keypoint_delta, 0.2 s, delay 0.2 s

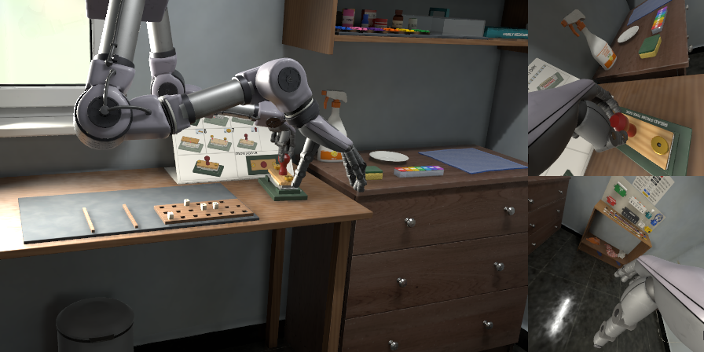R 140 341 1108, 0 100 0, 99 0 15, 96, tips 15 -12 123, 26 105 124, 5 106 125, -16 106 122, -40 102 103. L 95 496 1862, -1 100 0, -40 -1 -92, 30, tips 15 -24 124, 22 -69 125, 5 -69 125, -11 -40 58, -27 -38 53. Base. Camera 1413, 2 29 96, 100 -6 0

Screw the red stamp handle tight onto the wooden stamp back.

R500500500500500500500500500t500500500 L498500500487500538516500463t502479493i499512497m500511497r500499499l500499499
